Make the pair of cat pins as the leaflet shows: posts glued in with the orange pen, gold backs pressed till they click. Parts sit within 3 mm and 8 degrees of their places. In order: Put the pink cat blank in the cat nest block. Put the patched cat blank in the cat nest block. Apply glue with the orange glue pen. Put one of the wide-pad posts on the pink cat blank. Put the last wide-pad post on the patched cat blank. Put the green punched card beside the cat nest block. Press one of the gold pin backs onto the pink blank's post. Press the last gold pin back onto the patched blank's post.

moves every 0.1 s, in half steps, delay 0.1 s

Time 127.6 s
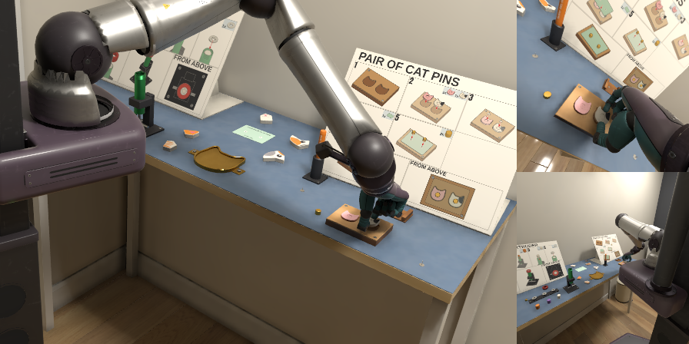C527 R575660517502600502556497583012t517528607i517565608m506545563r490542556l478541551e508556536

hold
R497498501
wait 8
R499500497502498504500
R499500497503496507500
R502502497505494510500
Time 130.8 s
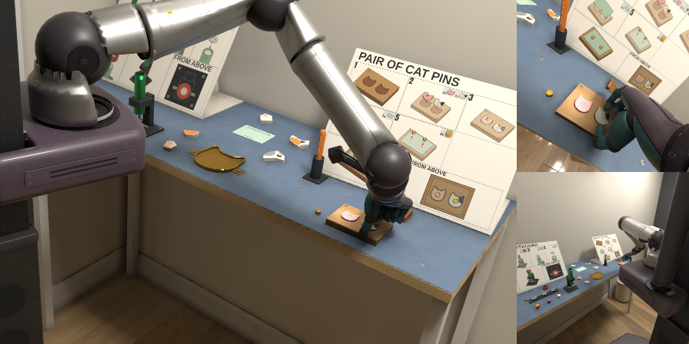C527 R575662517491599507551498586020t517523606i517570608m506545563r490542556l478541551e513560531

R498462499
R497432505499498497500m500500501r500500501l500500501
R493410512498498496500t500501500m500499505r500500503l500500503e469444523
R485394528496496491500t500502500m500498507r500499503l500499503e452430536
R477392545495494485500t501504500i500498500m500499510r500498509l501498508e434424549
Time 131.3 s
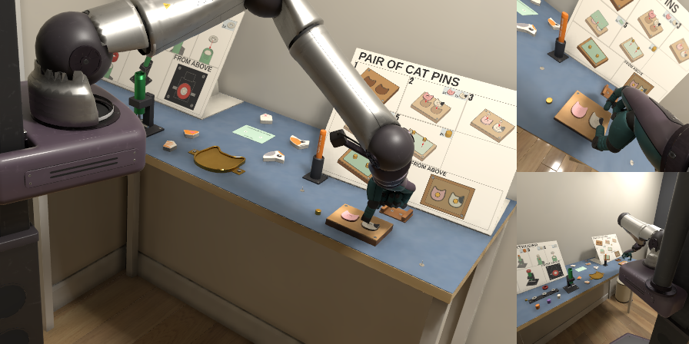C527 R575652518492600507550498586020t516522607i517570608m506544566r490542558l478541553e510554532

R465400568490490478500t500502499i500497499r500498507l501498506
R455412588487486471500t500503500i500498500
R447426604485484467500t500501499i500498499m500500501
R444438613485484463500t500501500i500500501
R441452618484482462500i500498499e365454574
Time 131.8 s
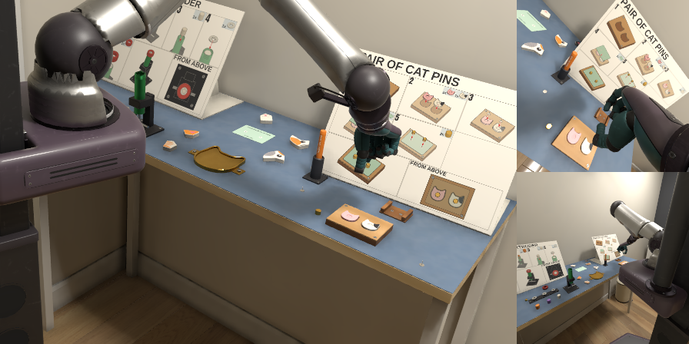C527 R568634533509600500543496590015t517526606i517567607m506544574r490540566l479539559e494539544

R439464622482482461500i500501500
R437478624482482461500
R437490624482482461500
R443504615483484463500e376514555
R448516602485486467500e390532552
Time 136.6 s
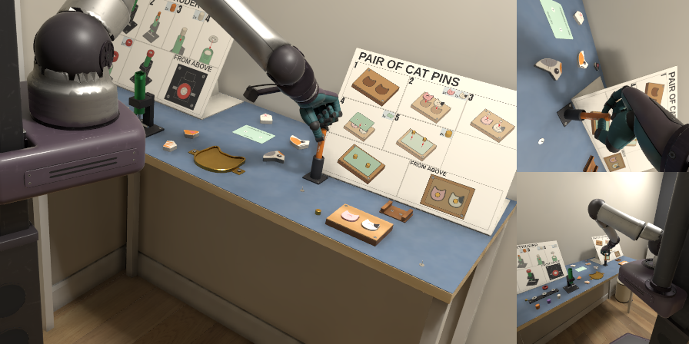C527 R553639569549587487525500597002t518534606i518558607m506544564r490541558l479540552e455543567

R506408478500504500500e483436471
R517426442500512500500m500501500r500501499l500501499e498450473
R527460404502520501500e524474480
R537494372500528500500
R540512360500530500500
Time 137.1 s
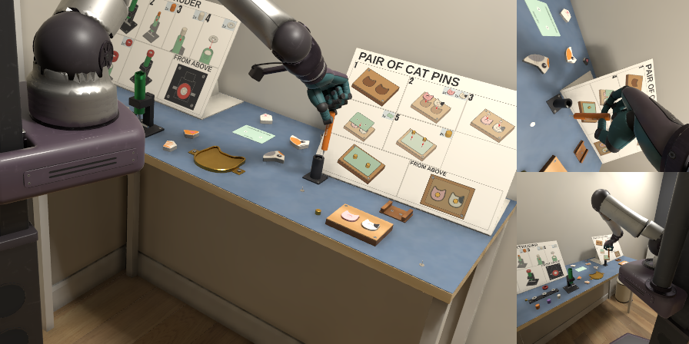C527 R556626560547587484531500595003t518534606i519558608m506545563r490542556l478542551e454533562

R540520355500532500500
R540524355500532500500e574526491
R539530362500530500500e576536491
R536536377500526500500e576542491
R525542410500520500500e561544496
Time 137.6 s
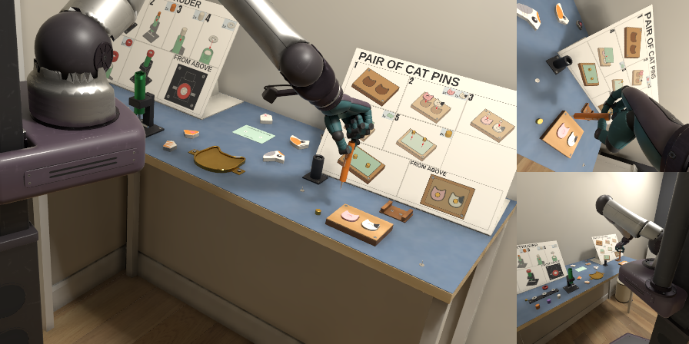C527 R564631532543587475550500586003t518534606i519558608m506545563r490542556l478542551e467537560

R515542446
R504532474
hold
hold
hold
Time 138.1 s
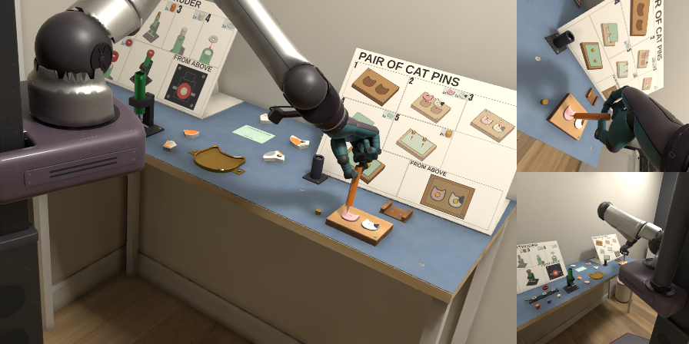C527 R566637523541587472556500583003t518534606i519558608m506545563r490542556l478542551e476543560

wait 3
R505504503
R510508506
R510512506
R505514503
hold
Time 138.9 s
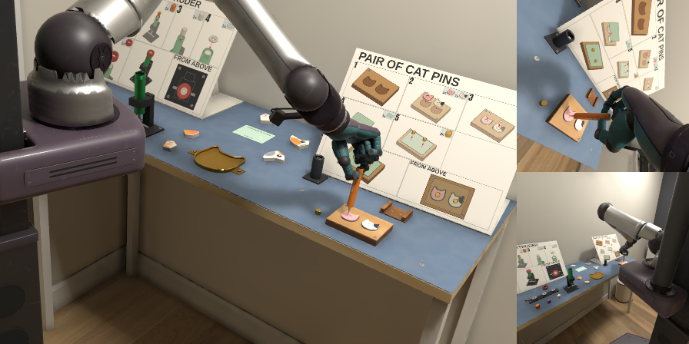C527 R567639524541587472556500583003t518534606i519558608m506545563r490542556l478542551e476544560

R501504498
R507490493
R517478484
R540476470
R556482459e550508472
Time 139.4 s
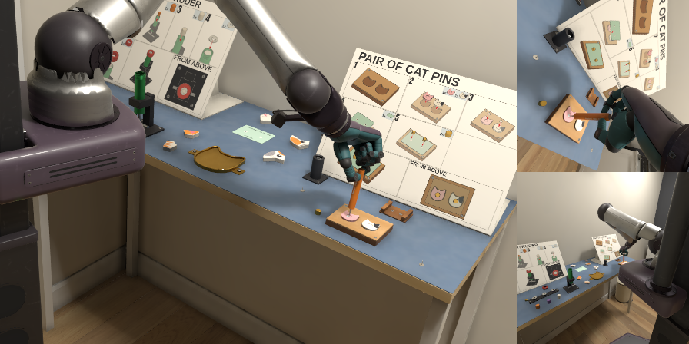C527 R568639524541587472556500583003t518534606i519558608m506545563r490542556l478542551e477545560

R553498460e550518477
R537510471
R518516486
R507520493
Rt503508497i501491495r500501500
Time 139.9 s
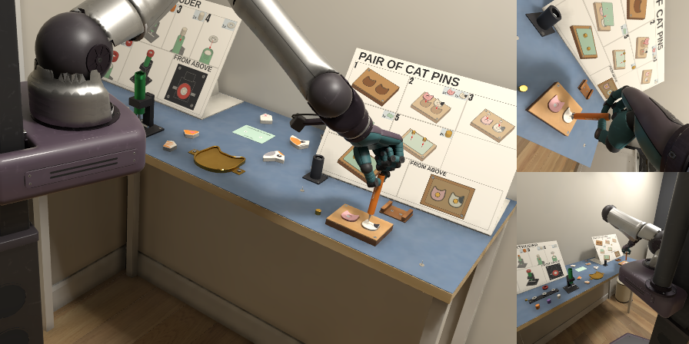C527 R577638518541587472556500583003t518534606i519558608m506545563r490542556l478542551e485547556

hold
hold
hold
R496482502
R491462511500498500500
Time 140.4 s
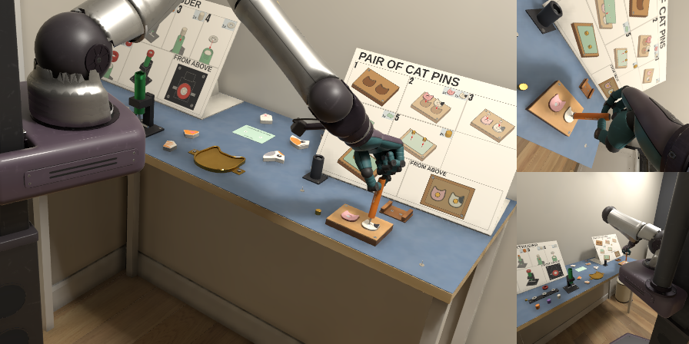C527 R577640518541587472556500583003t518534606i519558608m506545563r490543556l478542551e486548556

R480444540501492498500
R463436571501486498500e434448515
R451440602500480500500e415448523
R442446620500476500500e405452524
R437456628500474500500e406458519
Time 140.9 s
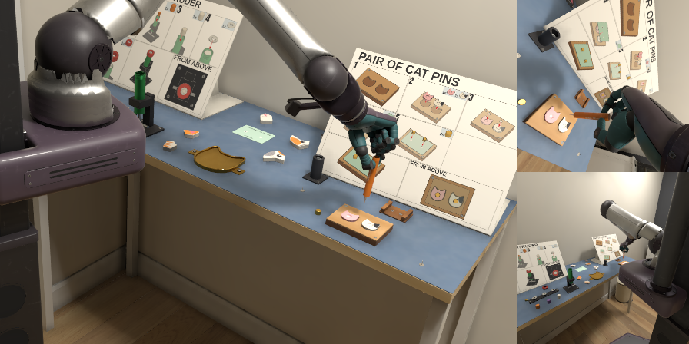C527 R573631527543586475551499586003t519534606i519558608m506545563r490543556l478542551e477540557

R436466630500474500500e408464516
R435476631500474500500e413472515
R436484634500474500500e419482513
R438496631499474502500e427492516
R441508621499476502500
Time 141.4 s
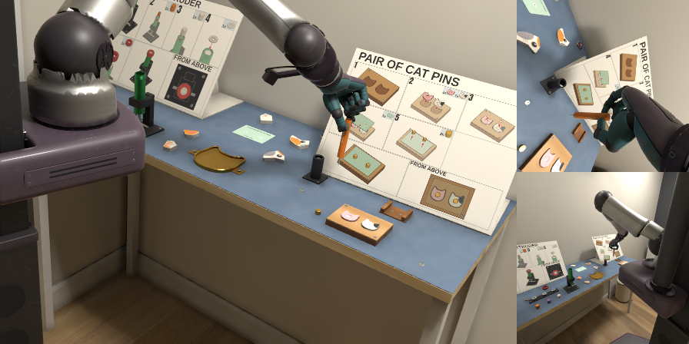C527 R561624553547586482535500594003t519534606i519558608m506545563r490543556l478542551e459533561

R459532585
R475554548502490501500
R489566517
R496568502
R499560497
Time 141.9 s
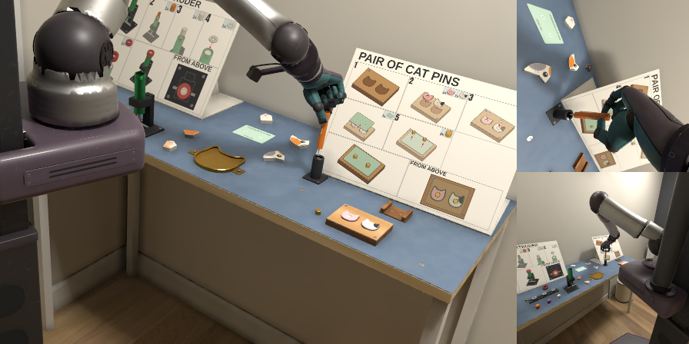C527 R554631570548587487525500597003t519534606i519558608m506545563r490543556l478542551e453537564

R499550497e509546520
R497538498t500508497e505536515
hold
hold
hold
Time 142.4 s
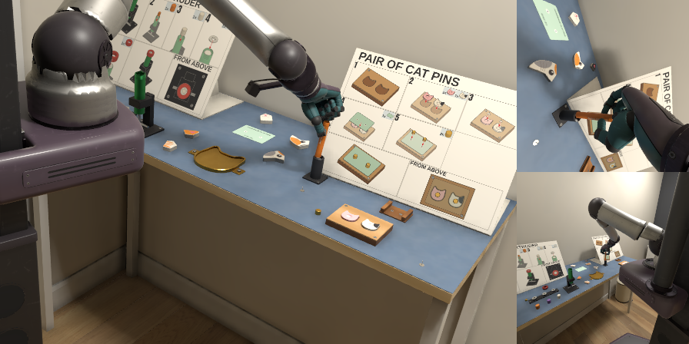C527 R554637570549587488525499597004t518534606i519557607m506546561r490543556l478542551e455542567

R498526499
hold
R498524499
R497518501
R497510501
R497502501
R498496499
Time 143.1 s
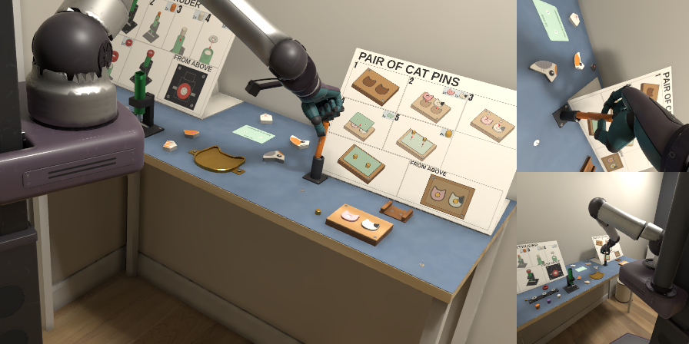C527 R554637570548587488525499597004t518534606i519557607m506546561r490543556l478542551e455542567

hold
hold
hold
hold
R498498496500500496500
R498498496501500494500
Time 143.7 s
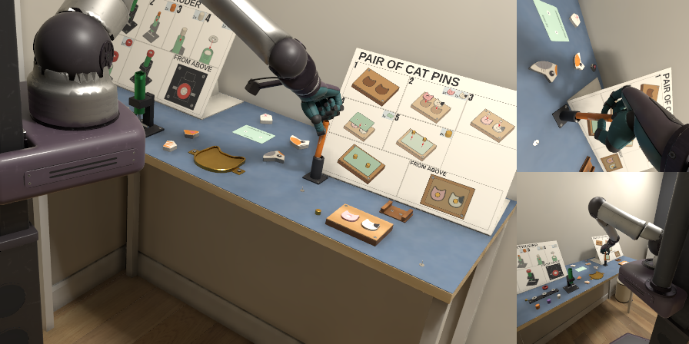C527 R553637570548587488525500597003t518534606i519557608m506546563r490543556l478542551e454541566

R496498495501500494500
R497498493501500494500
R497498493503500492500
R497500493503500492500
R498502496501500494500
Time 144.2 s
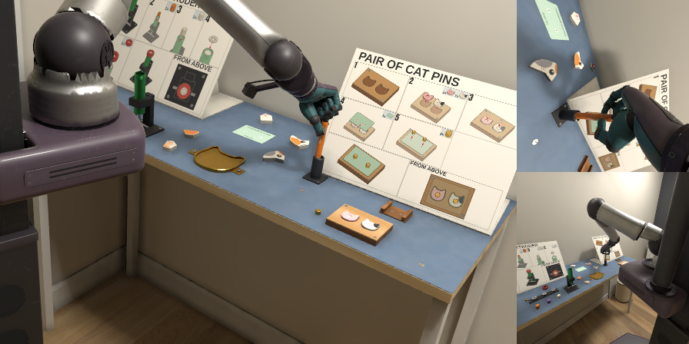C527 R553636569552585488525498597003t518534606i519557608m506545563r490543556l478542551e452542567

R498506496500500496500
R498512496
R498518496501500498500
R499524497
R499526497
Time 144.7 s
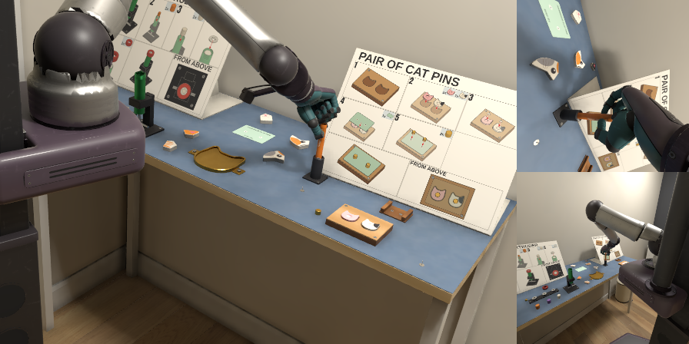C527 R553638569554583489525497597003t518534606i519557608m506545563r490543556l478542551e451545569

R499520497
hold
hold
hold
hold
Rt500505498i500496498
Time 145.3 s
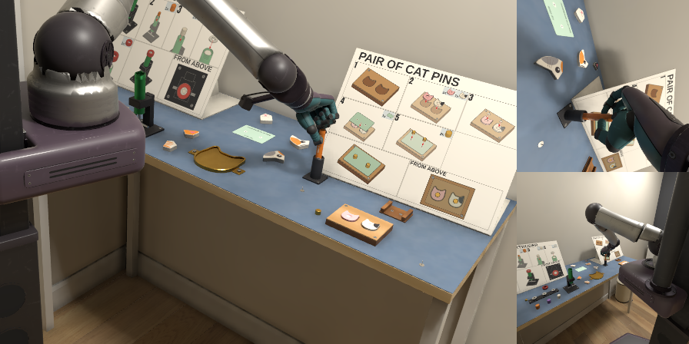C527 R553641569554583489525497597003t518534606i519557608m506545563r490543556l478542551e452548570

Rt500499500i500499500
Rt500498500i500502500
Rt500496500i500504500
Rt500495501i500505499
Rt500497500i500505500
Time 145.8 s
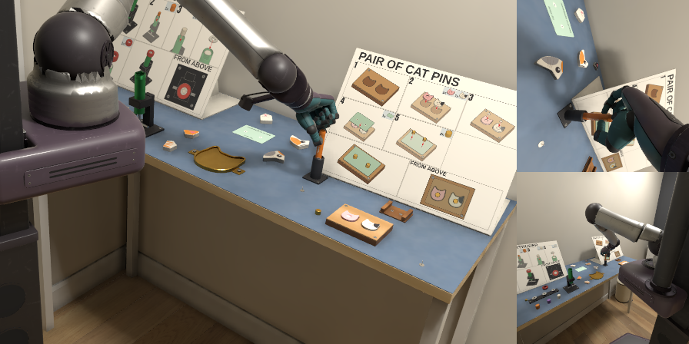C527 R553642569554583489525497597008t518531607i519561608m506545563r490543556l478542551e452548570

Rt500499500i499503500m500499505r500498504l500499501
Rt500501499m500499506r500499504l501498505
R501488498m500500506r500500505l500498504
R500470496m500500503r500499505e492480495
R499448494502504501500m500500504l500500502e488458485
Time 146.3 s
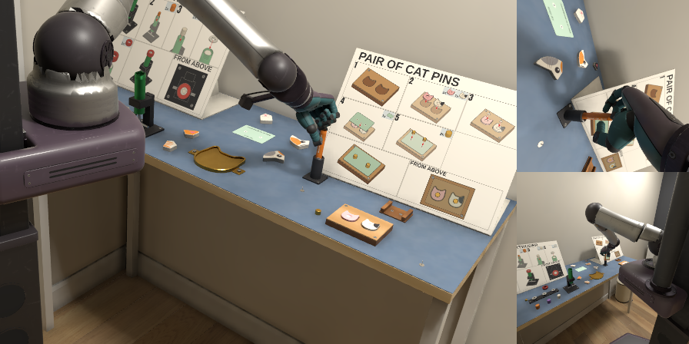C527 R553641569554583489525497597011t518529606i518564608m506545569r490542561l478540555e452548570

R497430489506510506500m500499504r500499503e484436476
R492436483509520512500t499505500i500495500m500499504r500500503l501499504
R491458476514528518500
R488482469517536522500t500504500
R488498467519540526500i500499500
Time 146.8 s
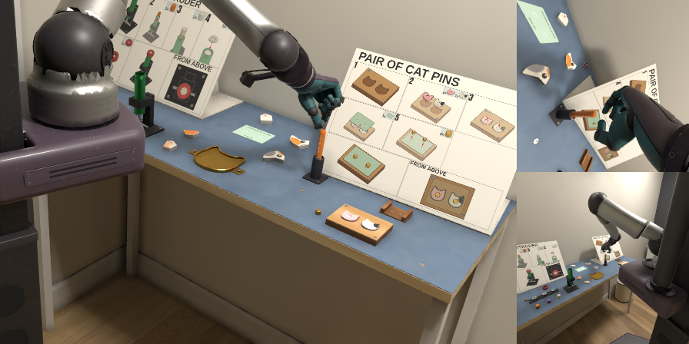C527 R551631567548587488535494593004t517533606i518560608m506543574r490540566l479539559e450537565

R486504465521540527500t501500499i501498499r500500499
R486506465521540527500t500501500i500499500r500500499
R484506464521542527500t500501499i500497499e522464472
R486506465519542526500t500501501i500500501
R486510465519540526500
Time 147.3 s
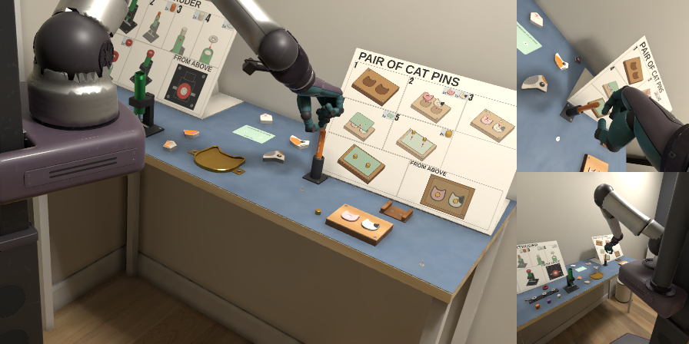C527 R548632561528596490561490579001t518535606i518558607m506543574r490540566l479539559e454528559

R487516464519540526500
R486532465519538526500
R487554468517536525500e540516499
R489576472513530520500
R492592479509522515500
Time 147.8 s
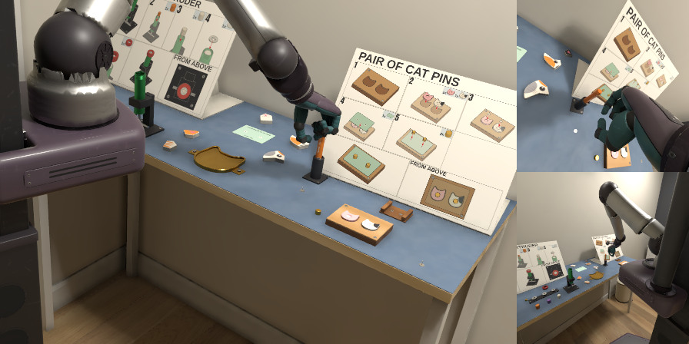C527 R545638555509600498580494559001t518535607i519559608m506543574r490540566l479539559e460524555

R495596485508516510500r500500501
R497594489
R497584493e522582537
R497572493502502501500e516574531
R498552496
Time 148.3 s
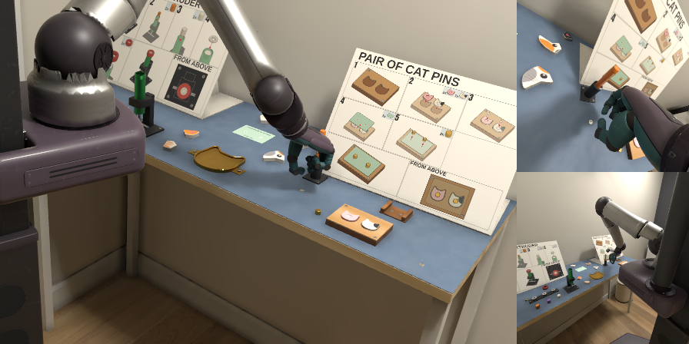C527 R544656553503600501586497551001t518535607i519559608m506543574r490540566l479539559e468538561

R499530497
hold
hold
hold
hold
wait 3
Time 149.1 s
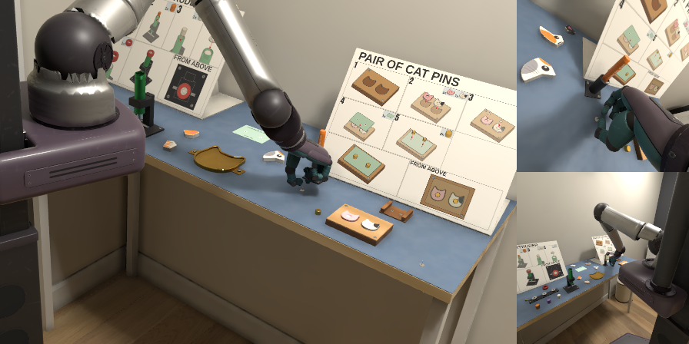C527 R544661553503600502586497551001t518535607i519559608m506543574r490540566l479539559e469545564

R501508498
R503518499
R503526499
R501524498
R501516498
R499508497
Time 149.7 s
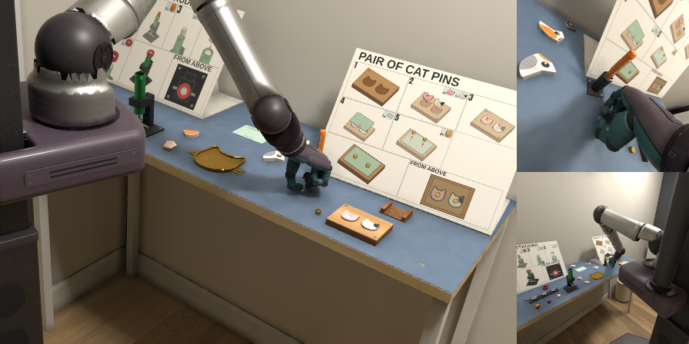C527 R544665553503600502586497551001t518535607i519559608m506543574r490540566l479539559e470548565

hold
hold
hold
Ri500498500
Rt499504500i500495500
Ri500494500
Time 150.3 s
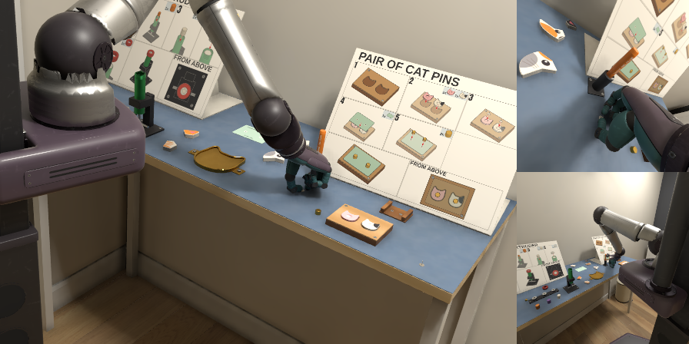C527 R544666553503600502586497551001t518535607i519558608m506543574r490540566l479539559e471550565

Rt500504500i501494500
Rt500499499i500499499
Ri500499498r500500499
Rm500500499r500500498l500501499
Rt500501500i500499500
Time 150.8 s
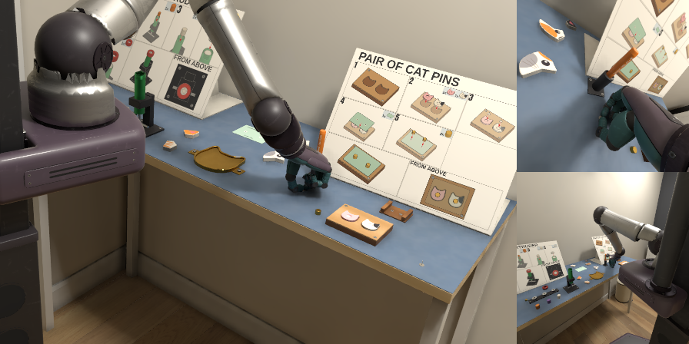C527 R544666553503600502586497551000t517537606i519554608m506543574r490540566l479539559e471550565

hold
Ri500499500m500500499
hold
hold
R500490496
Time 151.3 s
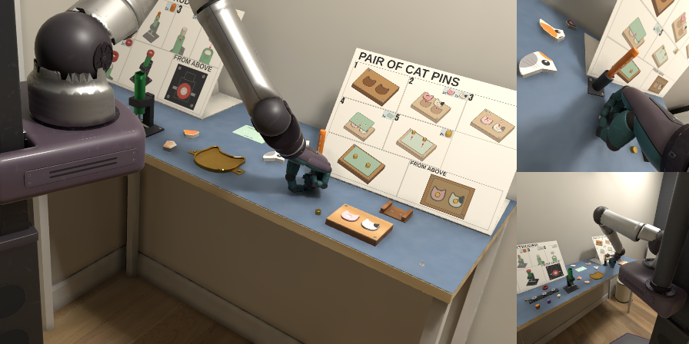C527 R544666553503600502586497551000t517538606i519553608m507543572r490540565l479540558e470550565

R501474494
R513460480e508468484
R529452457e526464474
R549456432e550474465
R565466411e570486459
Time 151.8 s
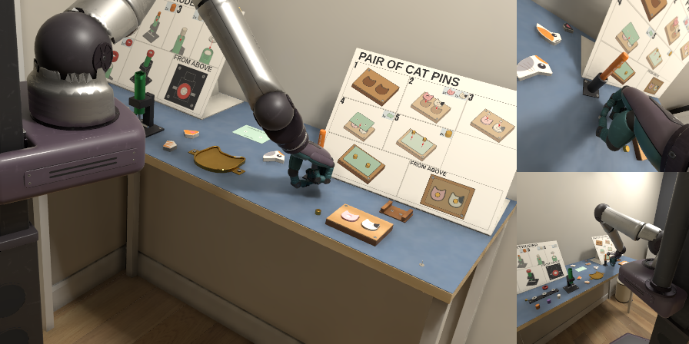C527 R545661551503600502586496551000t517538606i519553608m507543572r490540565l479540558e471546563

R572474399e582496452
R574480393e587506448
R570488398e580512451
R564500408e576524453
R549516429
